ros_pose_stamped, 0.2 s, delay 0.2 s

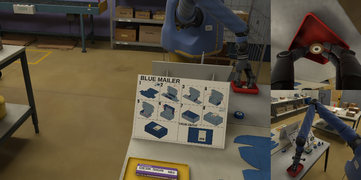R 684 -268 789, 31 1 -95, 15 99 6, 39, tips 0 -30 176, 15 32 178, -15 30 178. Base. Camera 1492 -1712 1529, -72 52 -47, 57 82 2
pose: {position: {x: 0.6841, y: -0.2675, z: 0.7894}, orientation: {x: 0.081, y: 0.984, z: 0.018, w: 0.155}}
gripper: {position: 0.0391}
thumb: {thumb_x: 0.0000, thumb_y: -0.0304, thumb_z: 0.1764}
index: {index_x: 0.0152, index_y: 0.0321, index_z: 0.1778}
middle: {middle_x: -0.0152, middle_y: 0.0304, middle_z: 0.1775}
base: {forward: 0.0000, left: 0.0000, turn_left: 0.000}

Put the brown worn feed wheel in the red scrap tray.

pose: {position: {x: 0.6846, y: -0.2662, z: 0.7997}, orientation: {x: 0.081, y: 0.984, z: 0.016, w: 0.155}}
gripper: {position: 0.0604}
thumb: {thumb_x: 0.0000, thumb_y: -0.0459, thumb_z: 0.1764}
index: {index_x: 0.0152, index_y: 0.0473, index_z: 0.1778}
middle: {middle_x: -0.0152, middle_y: 0.0438, middle_z: 0.1776}
base: {forward: 0.0001, left: 0.0000, turn_left: 0.000}
